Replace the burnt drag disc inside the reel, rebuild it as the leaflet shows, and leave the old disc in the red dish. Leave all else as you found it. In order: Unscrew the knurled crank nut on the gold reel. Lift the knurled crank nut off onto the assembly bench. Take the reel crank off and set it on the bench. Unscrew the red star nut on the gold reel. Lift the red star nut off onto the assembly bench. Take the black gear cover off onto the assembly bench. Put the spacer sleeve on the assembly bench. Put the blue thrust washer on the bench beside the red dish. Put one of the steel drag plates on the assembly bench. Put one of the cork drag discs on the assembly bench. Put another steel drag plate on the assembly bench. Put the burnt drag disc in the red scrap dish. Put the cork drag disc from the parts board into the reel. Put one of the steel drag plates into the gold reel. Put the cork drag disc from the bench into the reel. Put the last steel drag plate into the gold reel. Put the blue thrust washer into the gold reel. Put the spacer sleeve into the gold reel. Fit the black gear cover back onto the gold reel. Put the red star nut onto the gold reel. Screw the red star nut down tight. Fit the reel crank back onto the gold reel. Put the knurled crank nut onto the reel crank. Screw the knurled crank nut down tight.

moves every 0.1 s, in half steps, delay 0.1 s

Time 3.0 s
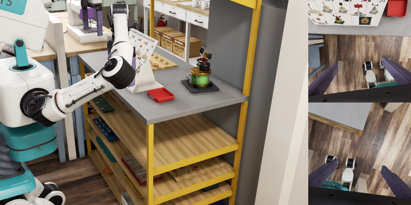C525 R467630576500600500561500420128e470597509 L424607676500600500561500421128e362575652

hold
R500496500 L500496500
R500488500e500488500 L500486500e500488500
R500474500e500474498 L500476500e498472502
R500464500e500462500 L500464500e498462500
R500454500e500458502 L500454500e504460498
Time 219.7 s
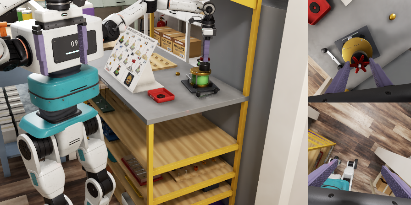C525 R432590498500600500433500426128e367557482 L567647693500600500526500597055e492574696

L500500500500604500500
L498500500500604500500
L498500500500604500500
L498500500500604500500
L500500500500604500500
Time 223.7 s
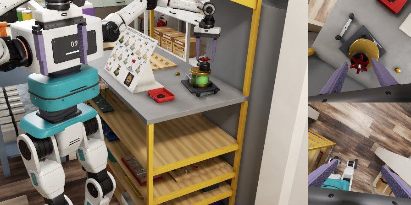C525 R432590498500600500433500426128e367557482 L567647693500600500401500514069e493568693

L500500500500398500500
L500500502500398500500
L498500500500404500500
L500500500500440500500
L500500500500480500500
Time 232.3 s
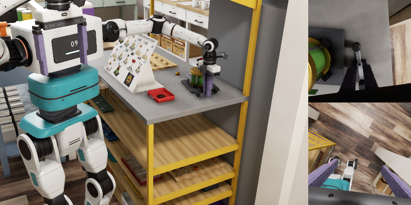C525 R432590498500600500433500426128e367557482 L567684660500600500545500411017e501600692

hold
L500480500
L500458500
L500432500
L500414502500498500500
L500406512500484502500
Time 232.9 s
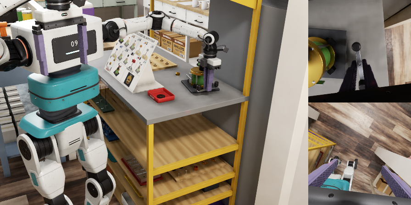C525 R432590498500600500433500426128e367557482 L568673660501600500546500411017e501595693

L498406520500466502500
L498406524500448500500
L500406524500438500500
L500408526500434500500
L498416532500432502500
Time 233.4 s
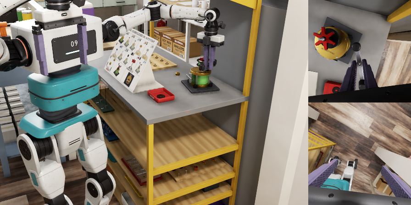C525 R432590498500600500433500426128e367557482 L567647666501600500579500439017e498584694

L499436554500432500500
L499462578500434500500
L499484590500434500500
L499500588500436500500
L499506570502446500500
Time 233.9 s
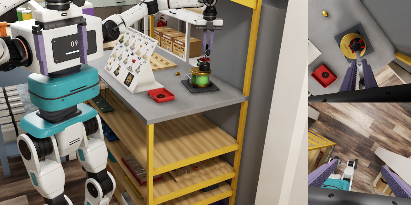C525 R432590498500600500433500426128e367557482 L567635685500600499600500500017e494576696

L499504546502458500500
L500502524502478500500
L500500508502494500500
hold
hold
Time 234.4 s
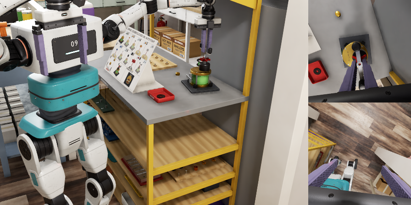C525 R432590498500600500433500426128e367557482 L567635693500600500597500525017e492575697

L500506498500500500500
L500514500500498500500
L502516500
L500514500
L500512500
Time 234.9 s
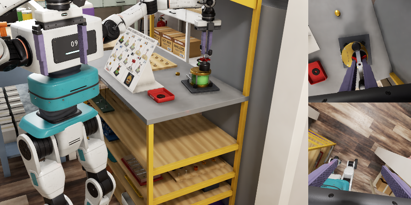C525 R432590498500600500433500426128e367557482 L567639693500600500596500526017e492576697

L500512500
L500512500
L500512500
L500512500
L500512498500500500517
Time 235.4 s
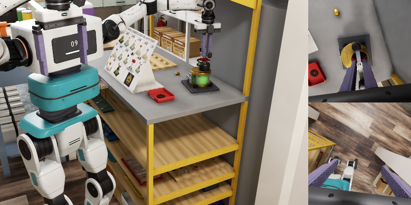C525 R432590498500600500433500426128e367557482 L567642693500600500596500526017e492577697

hold
hold
L500500500
hold
hold
L500496500
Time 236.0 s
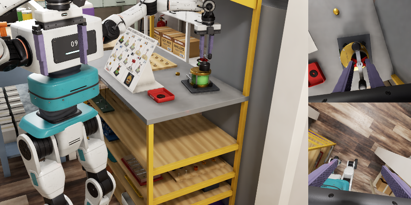C525 R432590498500600500433500426128e367557482 L567643693500600500596500526034e492577697

L500480500
L500464500
L500460500
L496466500500502500503
L476478494500506500500
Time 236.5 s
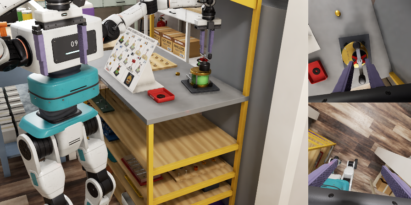C525 R432590498500600500433500426128e367557482 L567636693500600500597500526034e492576697

L452488487500512500500
L432496487500518500500
L422506491498522500500
L430528519498522502500
L443546549500524502500
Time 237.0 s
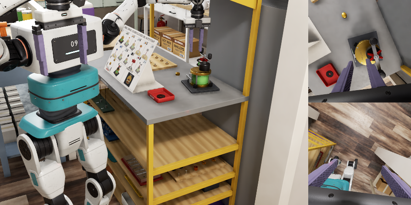C525 R431590497500600500433500426128e367557482 L549636693501600501600499509037e475567704

L459558568500524502500
L471562578498524502500
L479562582500524500500
L479560582502524500500
L479560582502524500500
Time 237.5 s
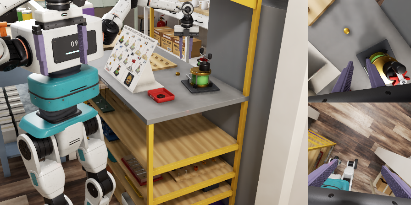C525 R432590498500600500433500426128e367557482 L541653714500600500599500485037e467571708

L479562582500522500500
L479562580500522500500
L481558576502524500500
L483544562502520500500
L488530542502514500500
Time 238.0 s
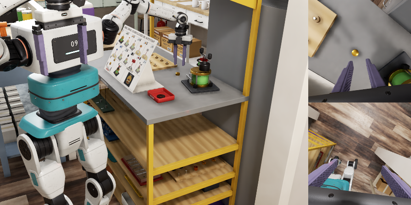C525 R432590498500600500433500426128e367557482 L536668733500600499594500466037e467578710

L494514522502508500500
L500504506
hold
hold
Le496510504
